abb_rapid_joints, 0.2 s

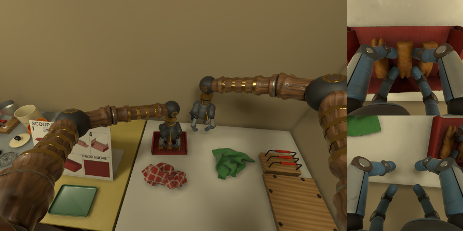R joints 26 90 -113 83 93 -67 7, 752 -106 137, 0 0 -100, 65 76 0, 63, tips 0 -41 179, 41 0 179, 0 42 179, -40 0 178. L joints 27 69 -102 85 68 -79 22, 691 75 29, -1 5 -100, -76 65 4, 45, tips 0 32 179, 33 -1 178, 1 -32 178, -31 1 178. Torso joints 478. Base. Camera 120 6 864, 69 5 -72, 8 -100 0
T_ROB_R: MoveAbsJ [25.7,90.4,-113.2,82.8,93.4,-66.9,7.0], vmax, fine, tool0;
T_ROB_R: g_MoveTo 62.6;
T_ROB_R: Set_thumb [0.0,-40.6,178.7];
T_ROB_R: Set_index [41.2,0.0,179.3];
T_ROB_R: Set_middle [-0.4,41.6,179.5];
T_ROB_R: Set_ring [-40.5,0.2,178.4];
T_ROB_L: MoveAbsJ [27.2,68.8,-102.4,84.7,68.0,-79.3,21.8], vmax, fine, tool0;
T_ROB_L: g_MoveTo 44.8;
T_ROB_L: Set_thumb [0.0,32.4,178.6];
T_ROB_L: Set_index [33.0,-0.5,177.9];
T_ROB_L: Set_middle [0.5,-32.0,178.1];
T_ROB_L: Set_ring [-30.7,0.5,178.3];
Set_torso [478.1];
Set_base [0.0,0.0,0.0];

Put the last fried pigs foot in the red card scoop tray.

T_ROB_R: MoveAbsJ [25.7,90.3,-113.2,82.6,93.4,-66.9,6.9], vmax, fine, tool0;
T_ROB_R: g_MoveTo 62.8;
T_ROB_R: Set_thumb [0.0,-40.2,178.8];
T_ROB_R: Set_index [40.8,0.4,179.2];
T_ROB_R: Set_middle [-0.3,41.2,179.4];
T_ROB_R: Set_ring [-40.6,0.1,178.4];
T_ROB_L: MoveAbsJ [27.1,68.5,-102.6,84.4,67.7,-79.0,21.7], vmax, fine, tool0;
T_ROB_L: g_MoveTo 30.1;
T_ROB_L: Set_thumb [1.0,23.3,174.5];
T_ROB_L: Set_index [21.7,5.6,173.3];
T_ROB_L: Set_middle [-3.2,-21.3,173.3];
T_ROB_L: Set_ring [-20.4,-4.6,174.0];
Set_base [-0.1,0.1,0.0];
